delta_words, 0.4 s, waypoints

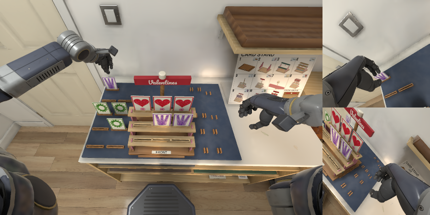R 291 400 234, 0 100 0, -29 0 96, 32, tips 15 23 124, 21 70 126, 4 70 125, -12 71 122, -27 73 109. L -250 426 527, -1 99 11, 2 11 -99, 15, tips 15 -32 124, 24 -62 125, 6 -62 125, -10 -41 66, -21 -39 60. Base. Head 0 54. Camera 681, 0 81 58, 100 0 0

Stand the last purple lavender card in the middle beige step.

R right 0 open 1t500501500m500500500l500500500 L left 68 down 108 away 91 cw 2 close 1t500500500m500500500r500500500l499500499 B500500500
